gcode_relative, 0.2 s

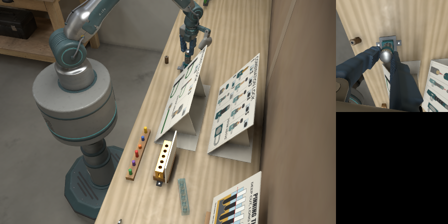R 614 -104 130, 1 1 -100, 26 -97 -1, 29. Base. Camera -266 -1049 1200, 39 51 -77, 78 -62 -1

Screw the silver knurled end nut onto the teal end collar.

G91 G1 X-0.8 Y0.1 Z0.1 A-0.5 B0.1 C-0.1 S44.1
